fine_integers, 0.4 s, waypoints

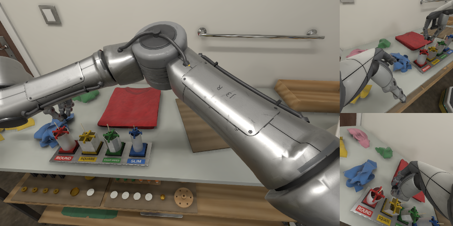R 637 235 175, 4 3 -100, 95 -31 3, 9, tips 16 37 134, 26 61 135, 7 63 135, -11 46 60. L 640 491 146, -26 -42 -87, -85 53 0, 104, tips 9 10 133, 25 -112 135, 7 -113 135, -11 -113 131. Base. Head -15 40. Camera 138 -17 536, 74 -20 -64, -26 -97 0
63696,23486,17518,-25362,-18489,-726,864,1641,3731,13369,2565,6143,13538,662,6286,13483,-1066,4631,5997,63956,49103,14610,12873,-23317,3491,10370,877,991,13309,2490,-11245,13485,651,-11257,13531,-1136,-11318,13131,0,0,0,-2598,6947

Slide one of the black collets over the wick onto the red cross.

63398,27257,18032,-25299,-18556,-893,0,1542,4735,13068,2473,5722,13340,640,5720,13207,-1059,4466,6159,63964,49028,14646,12908,-23379,3412,10370,877,991,13309,2491,-11245,13485,651,-11257,13531,-1137,-11318,13131,-11,-9,3,-2593,6947
